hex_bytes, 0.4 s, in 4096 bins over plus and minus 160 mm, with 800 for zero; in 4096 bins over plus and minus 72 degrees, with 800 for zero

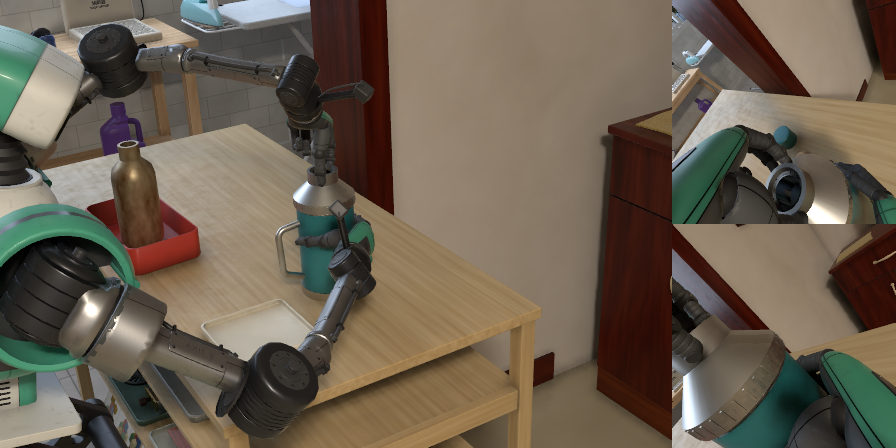R -59 719 1502, -62 21 75, 77 -1 64, 96, tips 16 -10 123, 22 106 124, 5 101 127, -12 101 122, -28 99 105. L -59 602 1501, 0 100 0, -11 0 -99, 47, tips 16 -17 125, 24 -78 126, 6 -79 125, -10 -40 64, -21 -39 58. Base. Camera 834, -3 42 90, 100 6 0

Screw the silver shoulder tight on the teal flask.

8008008008008008002088008008008008008008008008008117FE8008008008007ED8068137FF7F8D4CADF8027D27F280381E7F88038177FD8038017DE8047FF7DD800800800
